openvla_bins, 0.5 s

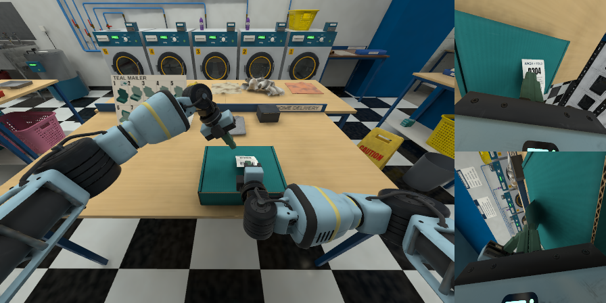R 71 46 519, 0 -47 88, -1 88 47, 0. L 20 -24 560, 52 64 56, 85 -38 -36, 0. Base. Head 0 42. Camera 513, 0 -74 -67

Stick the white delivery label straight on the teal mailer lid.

128 132 129 128 128 128 1 137 131 130 128 128 128 0 128 128 128 128 128
